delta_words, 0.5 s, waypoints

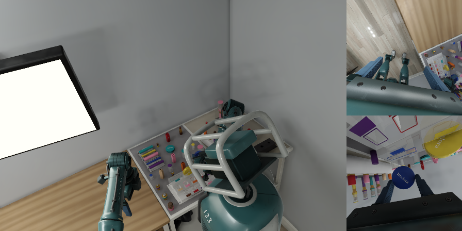R 0 1136 1064, -22 46 86, -97 -1 -25, 57. L -263 867 618, 0 100 0, 19 0 98, 110. Base. Camera 1253, -8 62 78, 99 13 0

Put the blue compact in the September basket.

R down 12 near 27 tipaway 8 ccw 15 tipleft 3 close 5 L right 0 B500500500
